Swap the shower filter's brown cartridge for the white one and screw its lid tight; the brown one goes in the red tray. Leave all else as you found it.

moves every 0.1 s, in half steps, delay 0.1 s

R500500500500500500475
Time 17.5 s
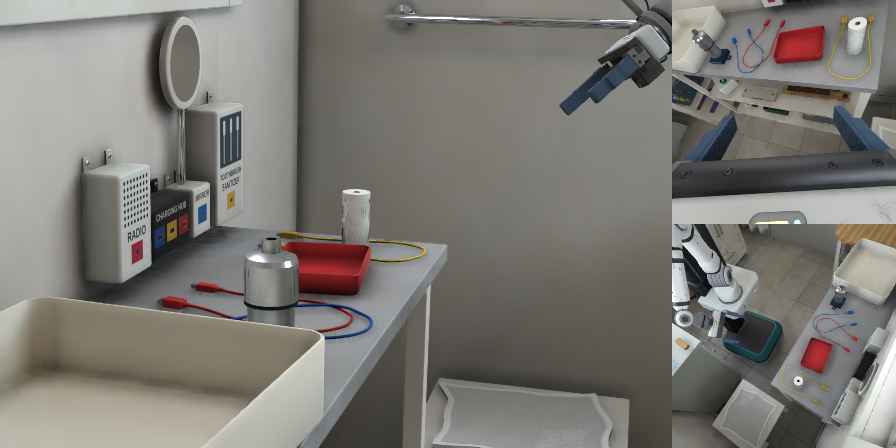C512 R587540642426563476491526596110e648450582

R492500490500500498500
R476502477503498495500
R456504456506496491500
R439508440509494488500
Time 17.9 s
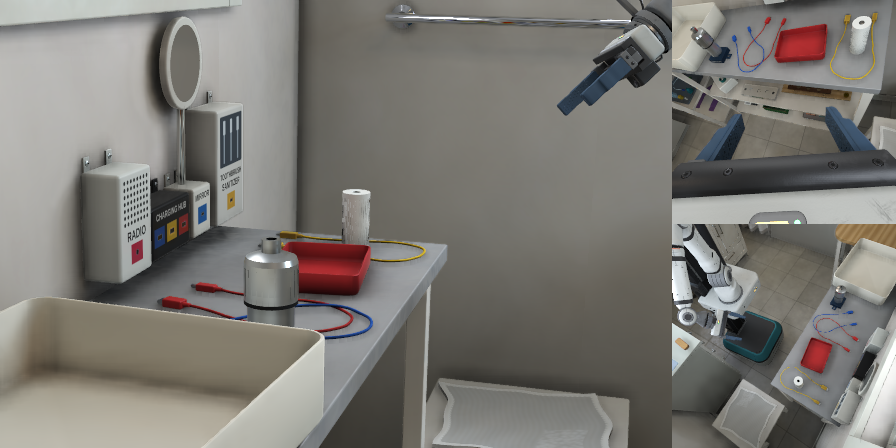C512 R584541639428565477491524597088e648450580

R430510428512494484500
R425508422512494484500
R423508420512492484500
R421508422510492484500
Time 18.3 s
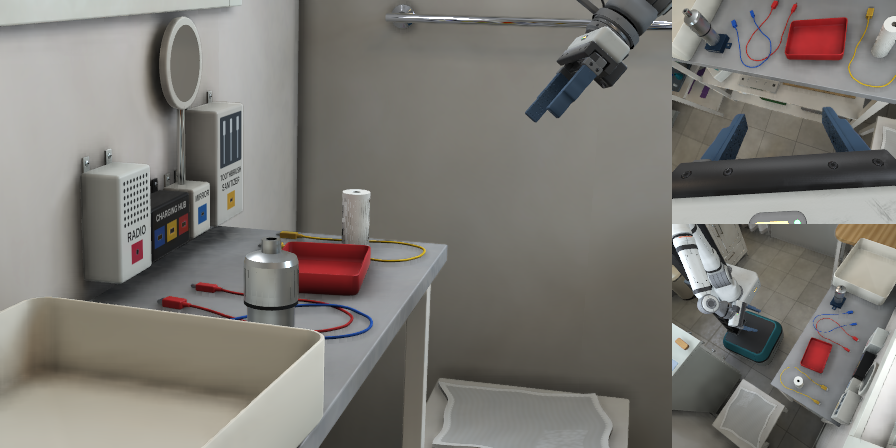C512 R569542624437574479489518598085e649449572

R421508422510492482500
R421508422510492482500
R421508422510492484500
R419508421510492484500
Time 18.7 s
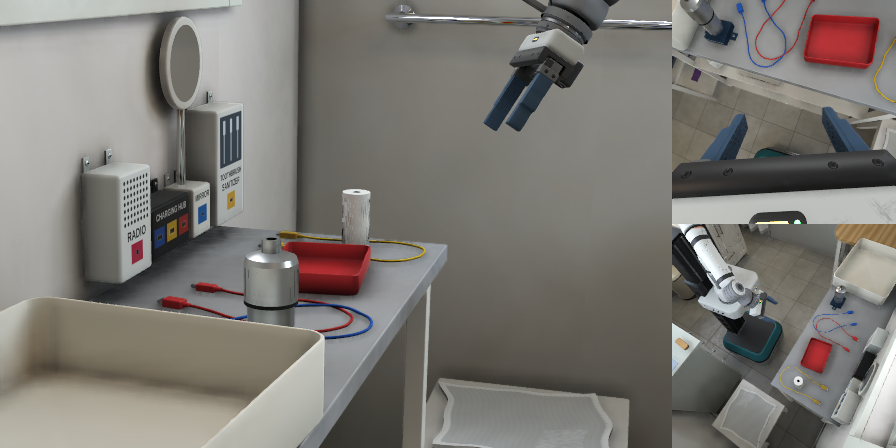C512 R553544608448583482485512598085e648449570

R421508420510492484500
R421508420510492484500
R421508422510492484500
R418508423510490484500
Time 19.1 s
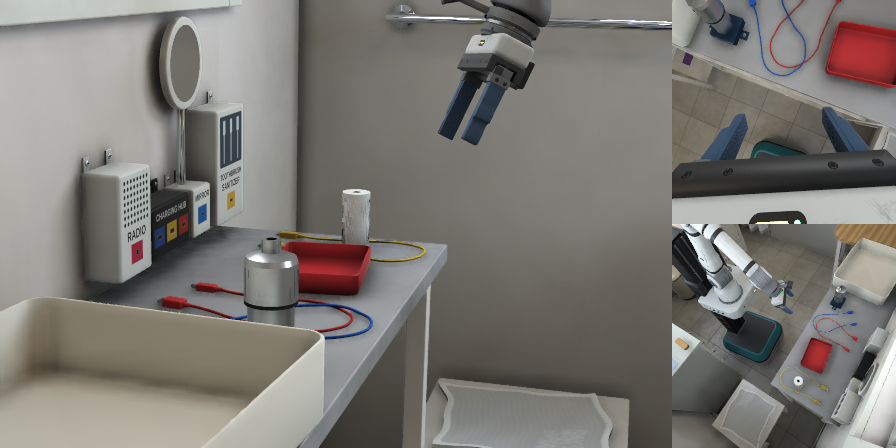C512 R536546591459590485481507598085e639450571

R421508422510490484500
R421508422510492484500
R421506422510492484500
R421506422508490483500
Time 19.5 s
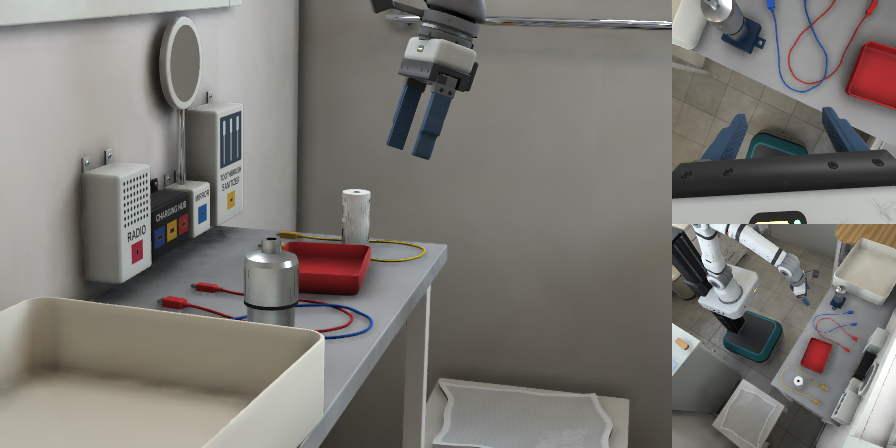C512 R520547575471595490475503597085e623453570

R421506422508490483500
R423506422508492483500
R421506422508492483500
R421508422508490483500
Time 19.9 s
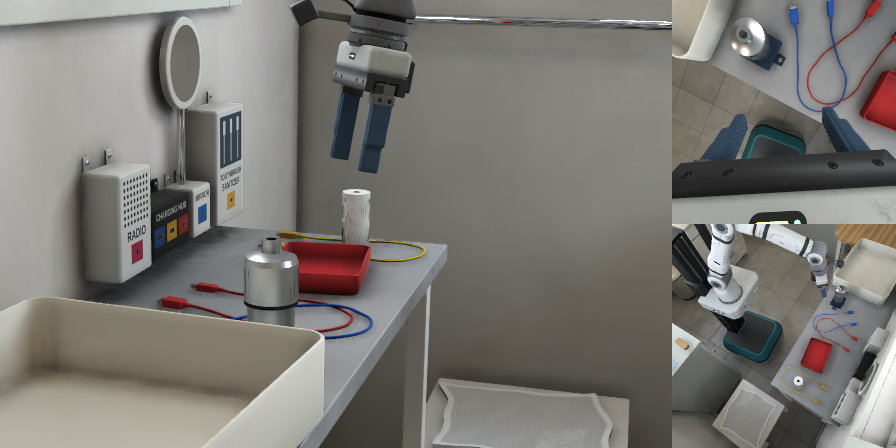C512 R504549558484599494469501595085e604461565

R424508424508490483500
R427506429508492483500
R439502442505494487500
R456502458504494491500
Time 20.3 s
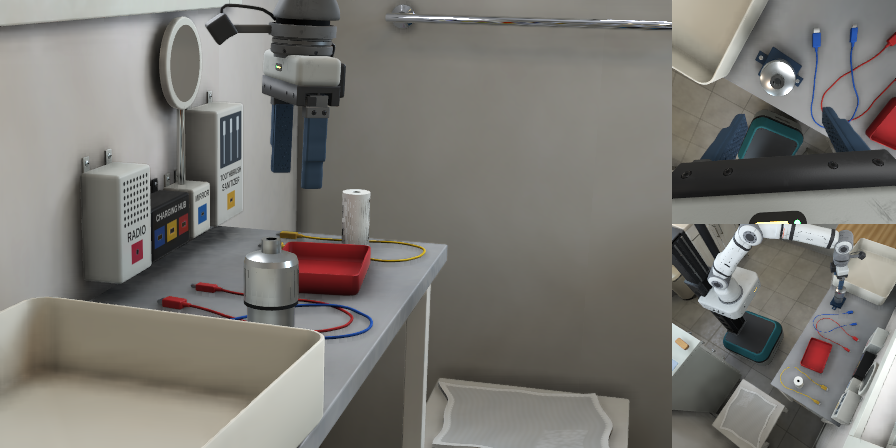C512 R488550543497600499464500593085e584476557

R476500477
R492498490
R498498498
hold
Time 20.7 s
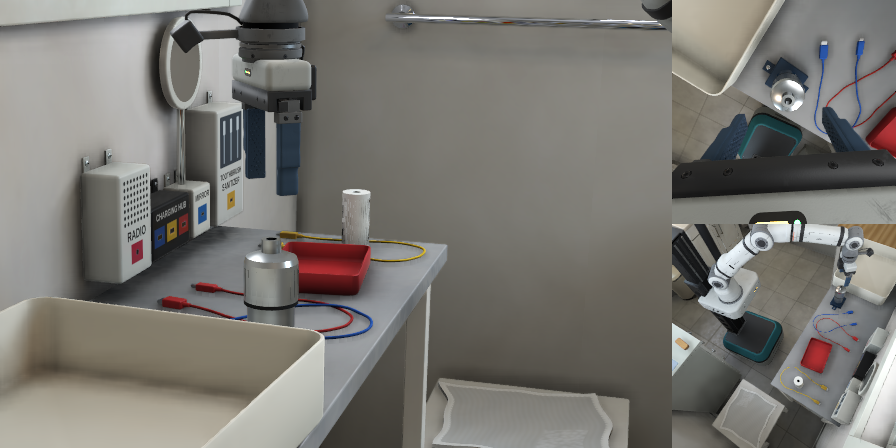C512 R484550539500600501462499592085e576485553

R500500500500500500487
R500508502
R500524502
R501546504
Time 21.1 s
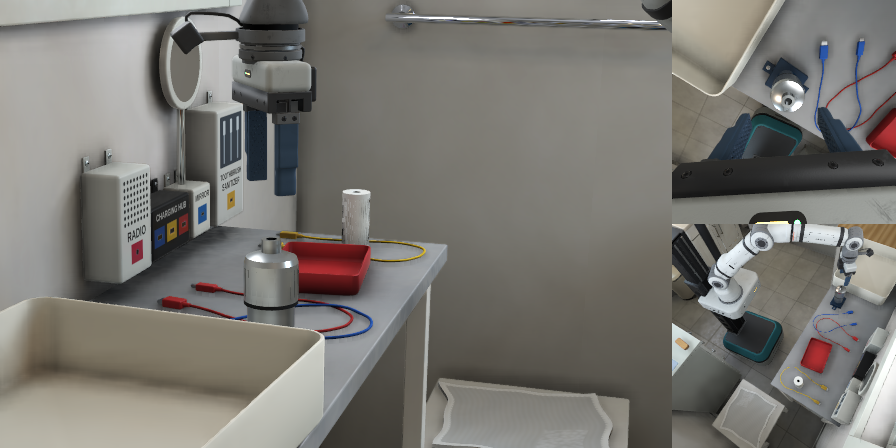C512 R484552539500600501462499592072e576486553

R501566504
R501580506
R501586506
R501578506
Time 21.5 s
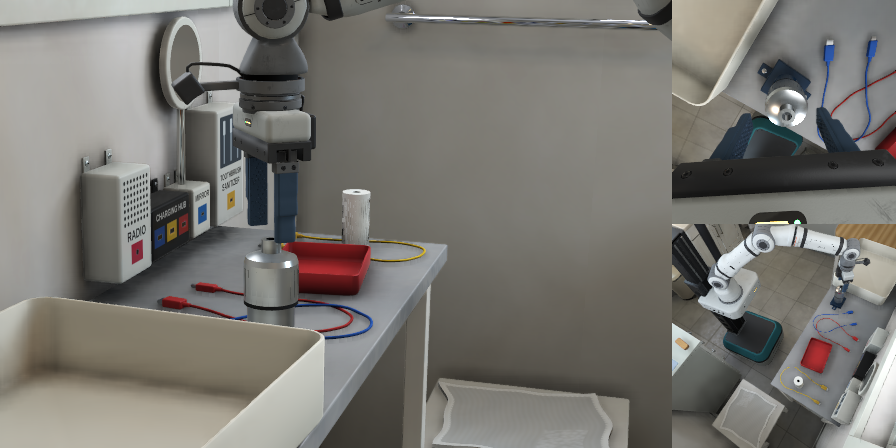C512 R484566540500600501462499592072e574487553

R503564505
R502548502
R500536500
R500522500
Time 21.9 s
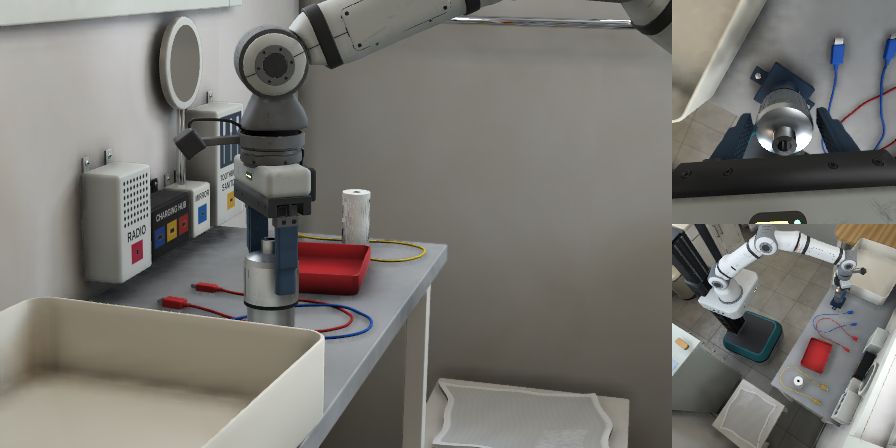C512 R484578540500600501462499592072e572490553

hold
hold
R500498500498500500476
hold
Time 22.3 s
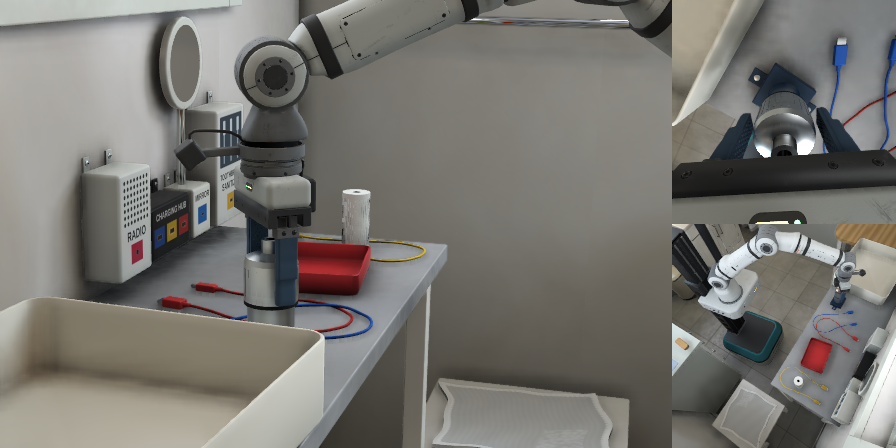C512 R484580540500600500462500592072e571491553

R500500500500500500500
hold
hold
hold
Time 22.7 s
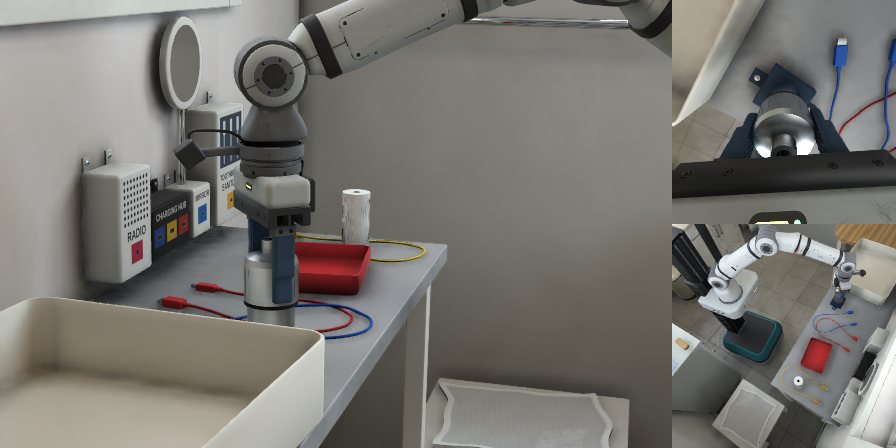C512 R484580540500600500462500592058e571491553

hold
R500500500500472500500
R500500500500428500500
R500500500500394500500
R500500500498382500500
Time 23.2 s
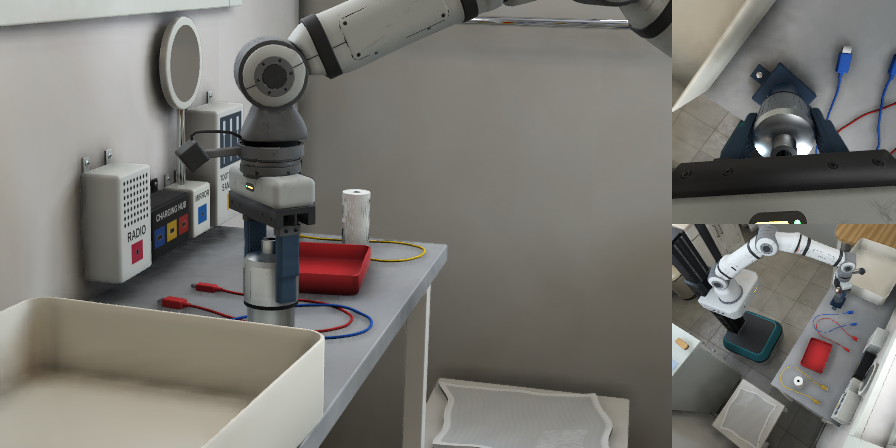C512 R484580540500600500443500582058e571491553

R500500500498382500500
R500500500498382500500
R500500500498384500500
R500500500498384498500
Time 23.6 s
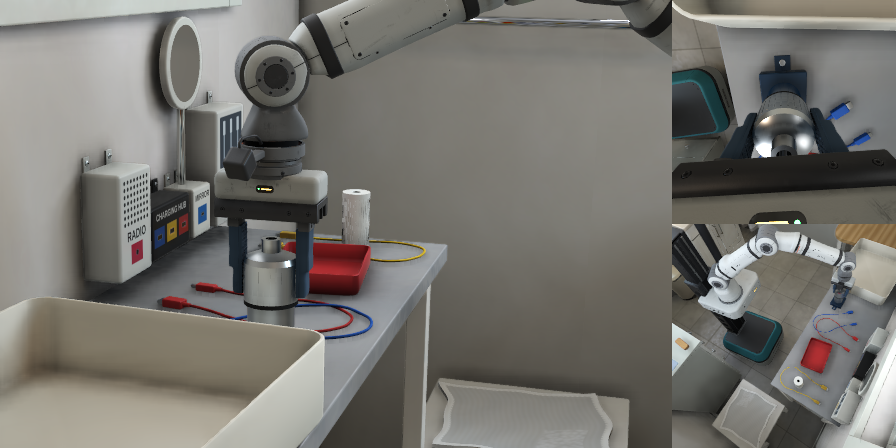C512 R484580540499600501401499513058e571491553

R500500500498384498500
R500500500498384498500
R500500500498384498500
R500500500498384498500
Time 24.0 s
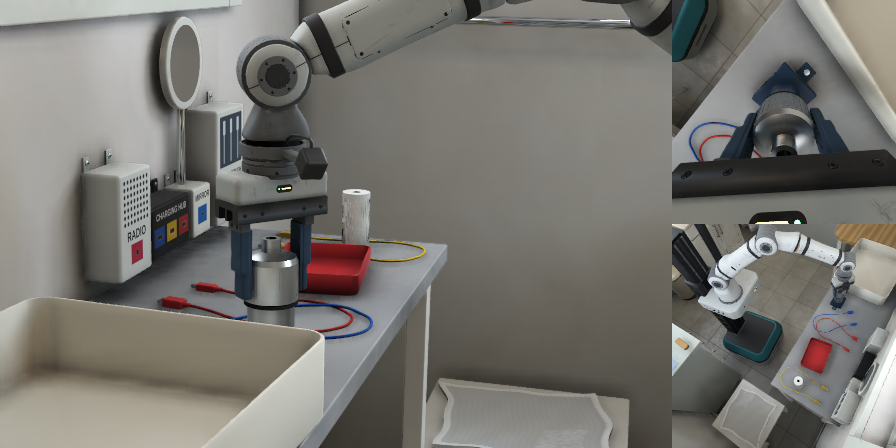C512 R484580540499600501423499436058e572491553

R500500500499382496500
R500500500499382496500
R500500500499384496500
R500500500500384498500
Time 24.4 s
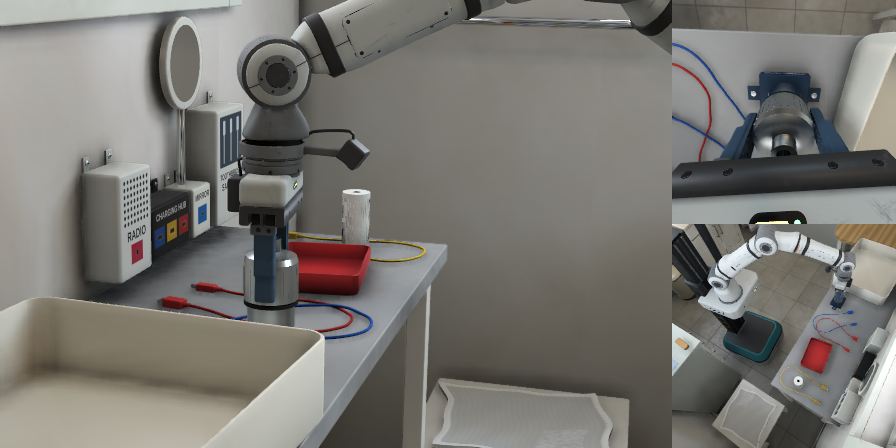C512 R484580540499600500495500400058e572491554

R500500500500384498500
R500500500500384498500
R500500500500384498500
R500500500500384498500
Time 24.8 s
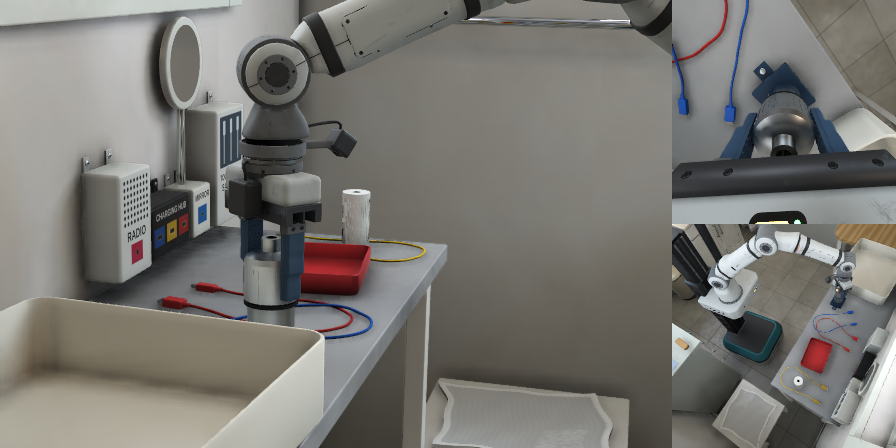C512 R484580540499600500570501428058e572491554

R500500500500384498500
R500500498500382498500
R500500498500382498500
R500500498500384498500
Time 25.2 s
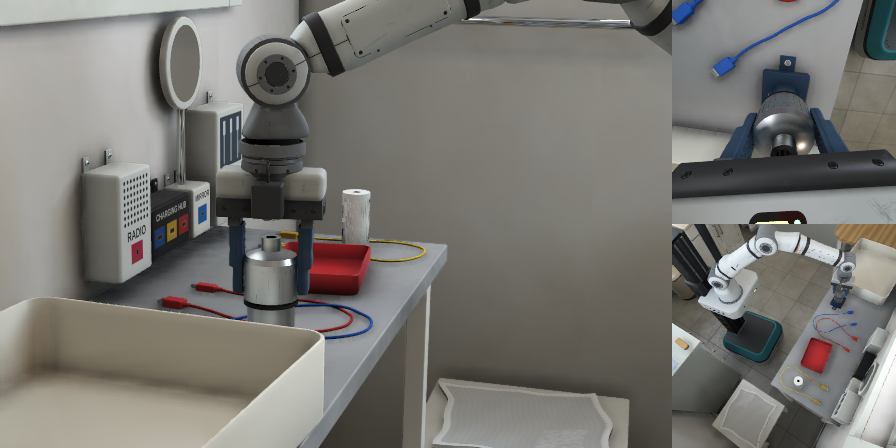C512 R484580540499600500600501502058e572491554

R500500498500384498500
R500500498500384498500
R500500500500384498500
R500500500500384498500
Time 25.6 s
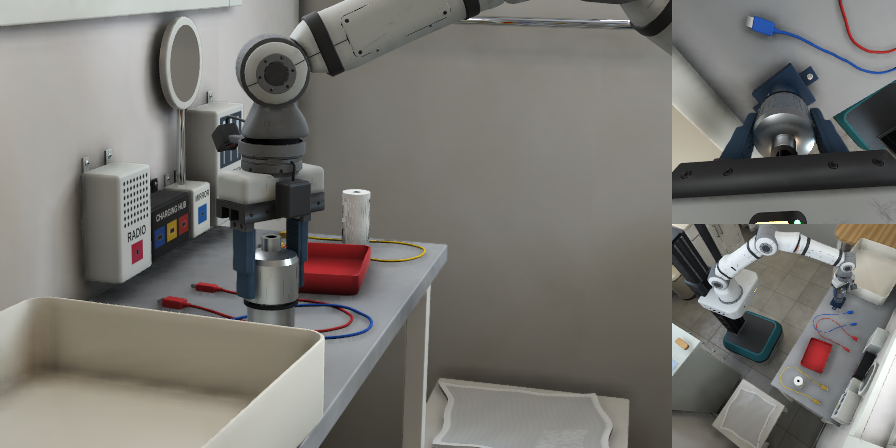C512 R484580540499600500566501575058e571491554

R500500500500408498500
R500500500500448498510
hold
R502500500500496498500
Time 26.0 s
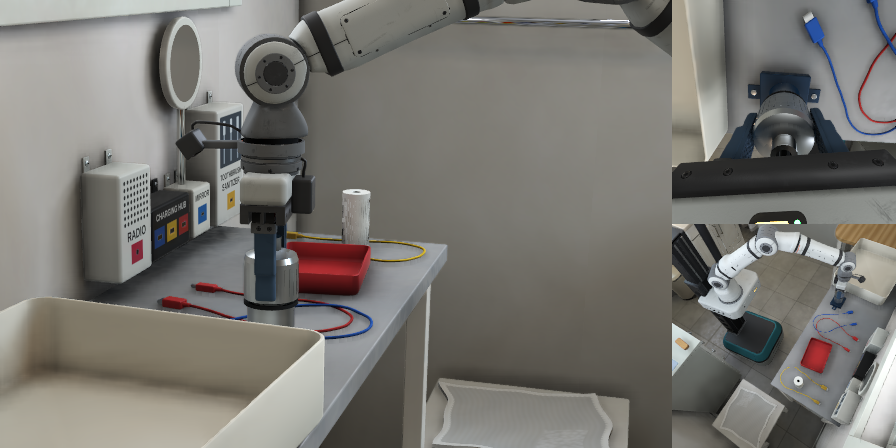C512 R484580540499600500510500600060e571491554

hold
hold
R500500500502530500500
R500500500502574500500
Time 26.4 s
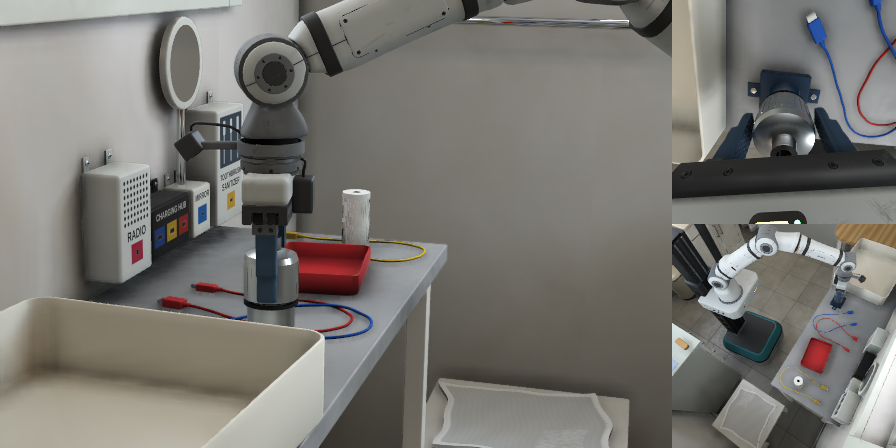C512 R484580540500600500508500600068e571491554

R500500500500606500500
R500498500500616500500
R500498500502618500500
R500500498502618500500
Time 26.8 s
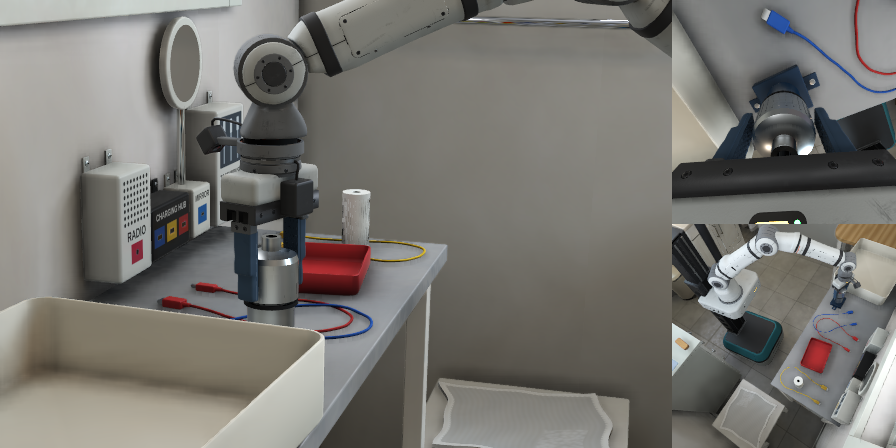C512 R484580540500600500566500575068e571491554

R502500500502618500500
R502500500500618500500
R500498500500618500500
R500500500502618500500
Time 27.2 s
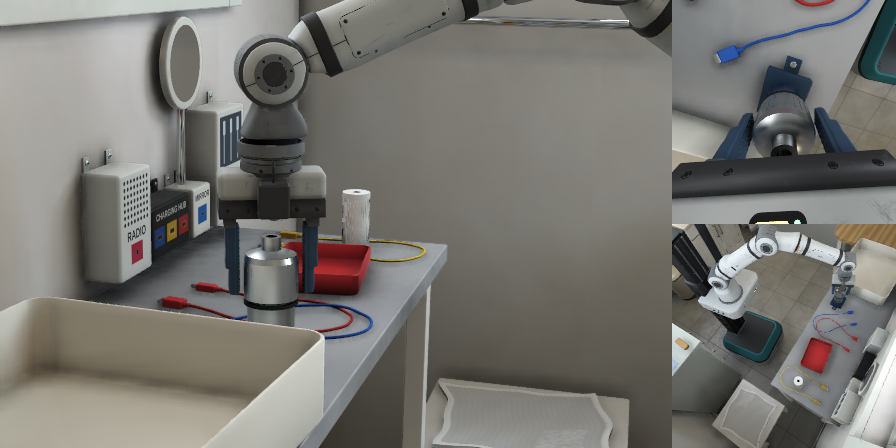C512 R484580540500600500600500502068e571491554

R500500500502618500500
R500500500502618500500
R500498500500618500500
R500500500500618500500
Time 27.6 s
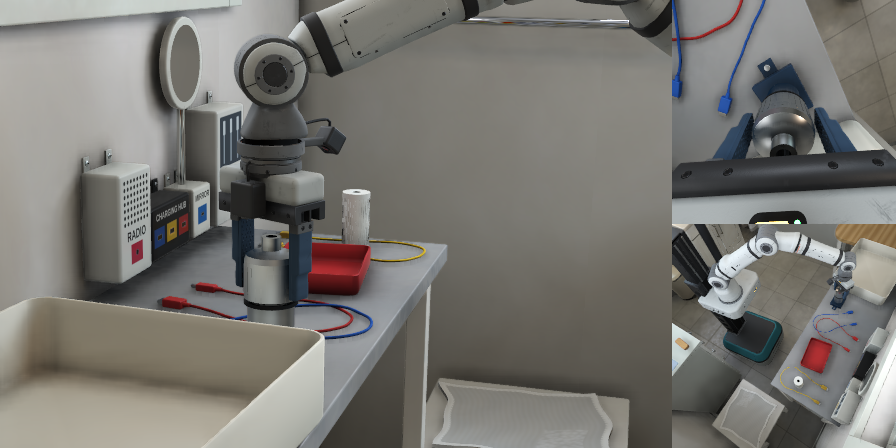C512 R484580540500600500568500427068e571491553

R500500500500616500500
R500500500502616500500
R502498500502618500500
R502500500502618500500
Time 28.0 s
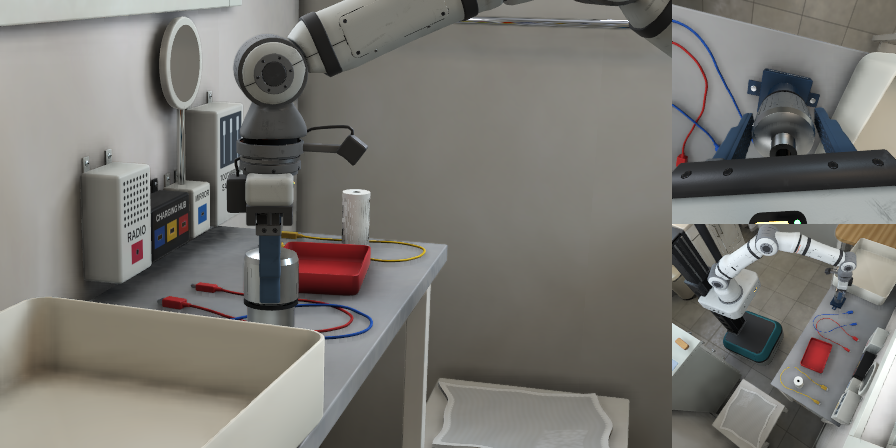C512 R484580540500600500492500400068e571491553

R500498500500618500500
R500500500500618500500
R500500500500618500500
R502500500502618500500
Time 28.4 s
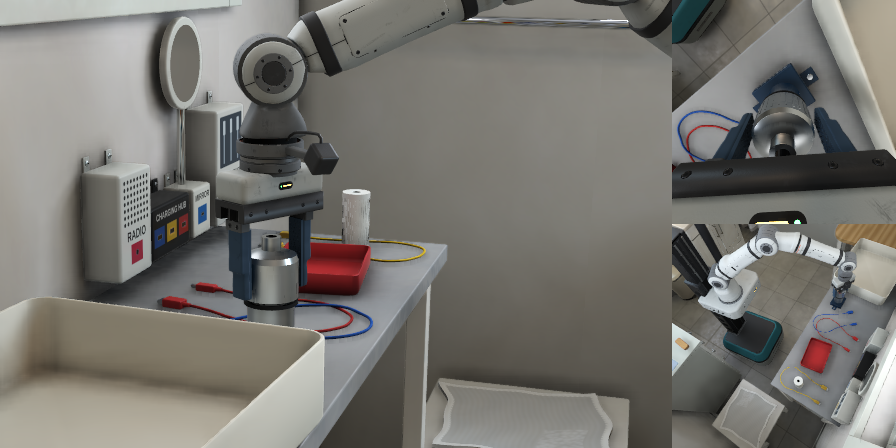C512 R484580540500600500421500439068e571491554

R500498500502588500500
R500500500500544500500
R500500500
hold
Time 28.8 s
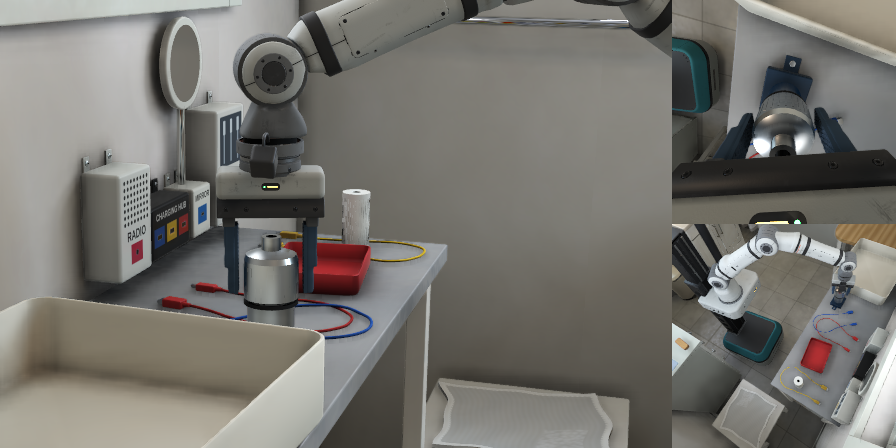C512 R484580540500600500400500496068e571491553

R500498500500500500480
hold
hold
hold
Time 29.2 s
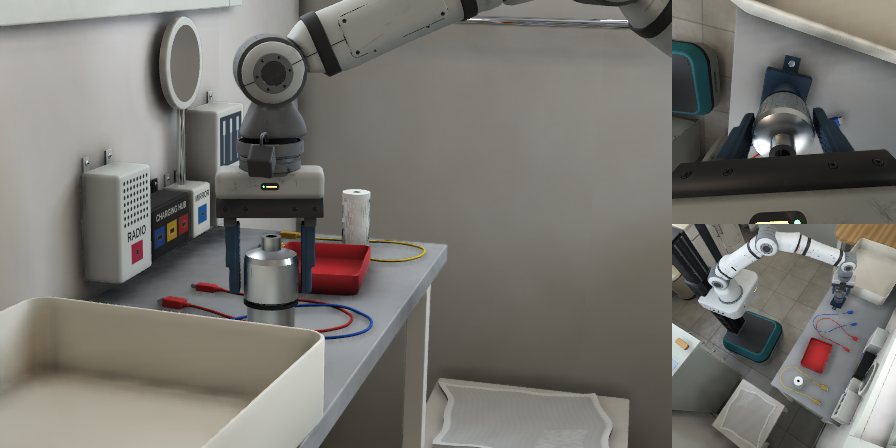C512 R484579540500600500400500496060e571491554

R500500500500498500500
R500500500500470500500
R500500500500426500500
R500500500500394500500
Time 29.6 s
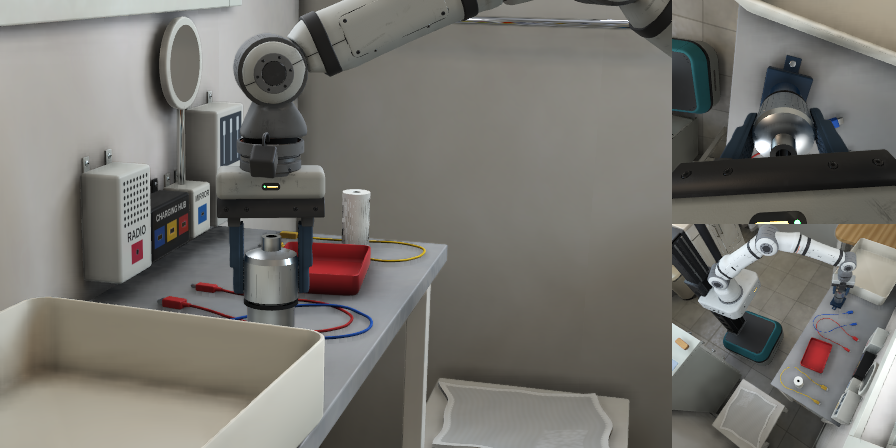C512 R484579540500600500401500489057e571491554

R500500500498384500500
R500500500498384500500
R500500500498384500500
R500500498498384500500
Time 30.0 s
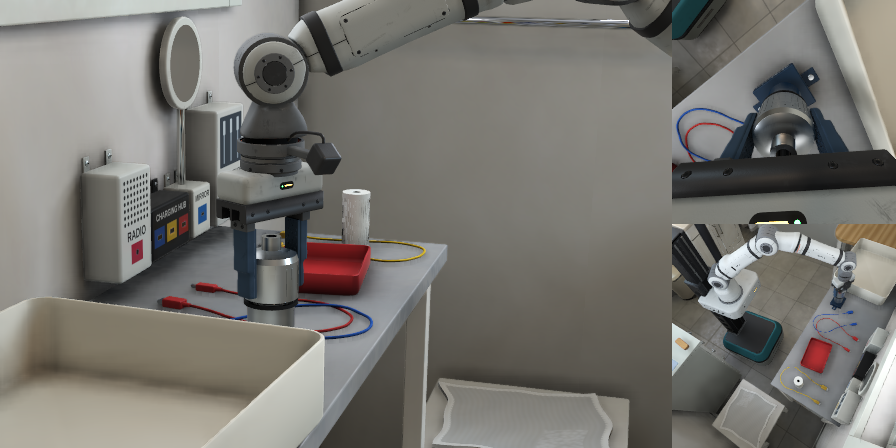C512 R484579540500600501437500423057e571491553

R500500498498382500500
R500500498498382500500
R500500498498384498500
R500500498498384498500
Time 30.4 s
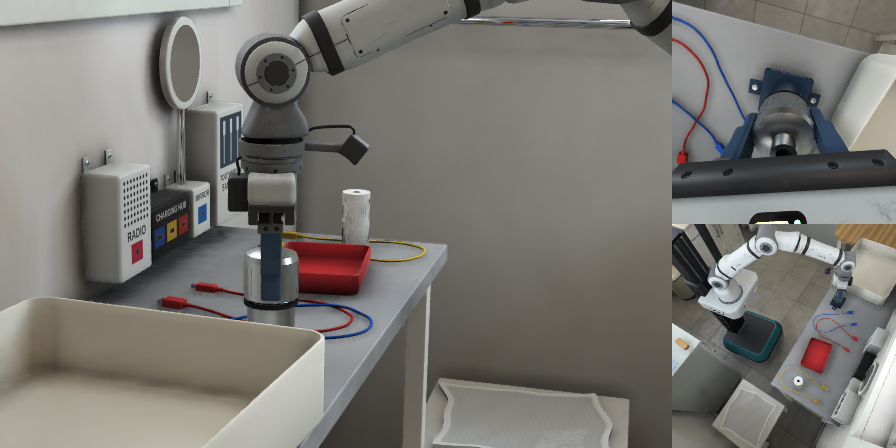C512 R484579540499600501514501401057e572491553

R500500500498384498500
R500500500498382498500
R500500500499382496500
R500500500499384496500
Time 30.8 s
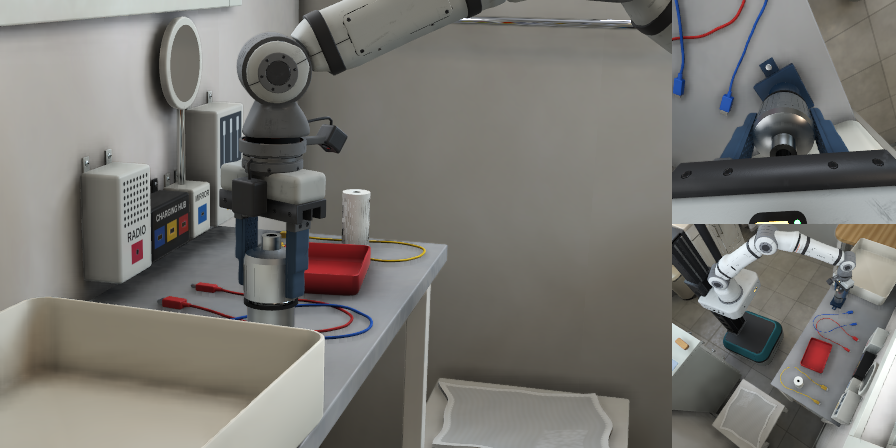C512 R484579540498600501582502443057e572490553

R500500500499384496500
R500500500498382498500
R500500500498382498500
R500500500500384498500
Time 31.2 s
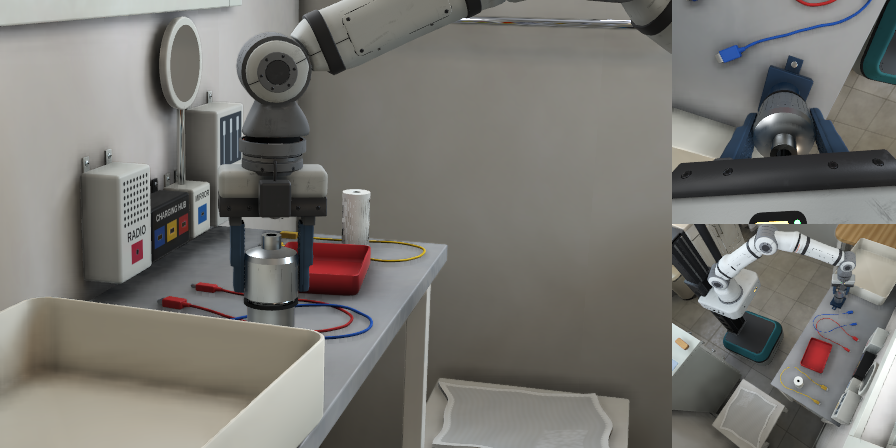C512 R484579540499600500597501523057e572490554

R500500500501384496500
R500500500501384496500
R500500500500382498500
R500500500500408498500
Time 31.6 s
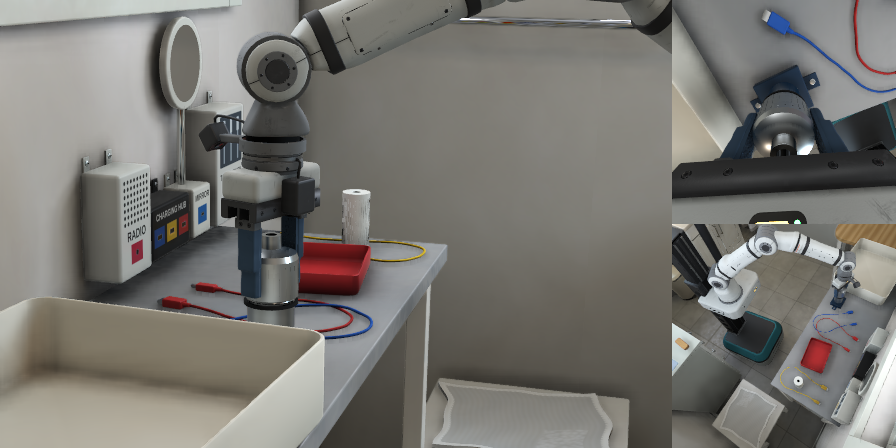C512 R484579540499600500550501587057e572490554

R500500500500450498510
R500500500500482498500
hold
hold
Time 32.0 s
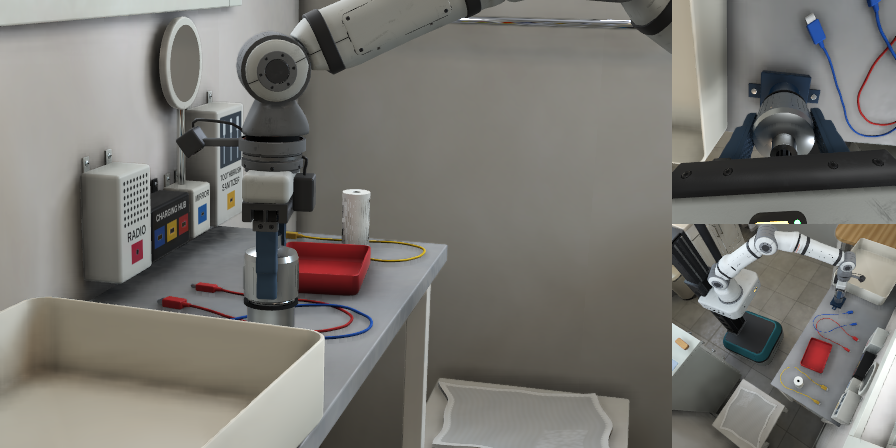C512 R484579540499600500508501600063e572490554

hold
R502500500500528500500
R502500500502574500500
R500498500502606500500
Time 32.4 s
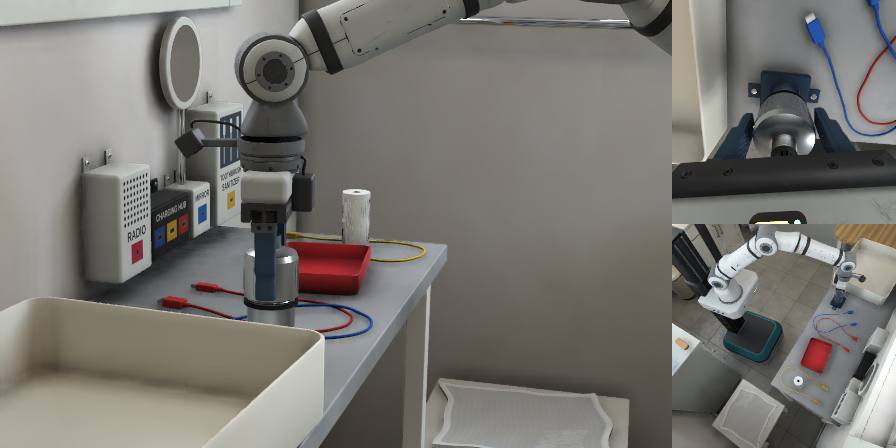C512 R484579540500600500514500599067e571491554

R500498498500616500500
R500500500500618500500
R500500500500618500500
R500500500502618500500
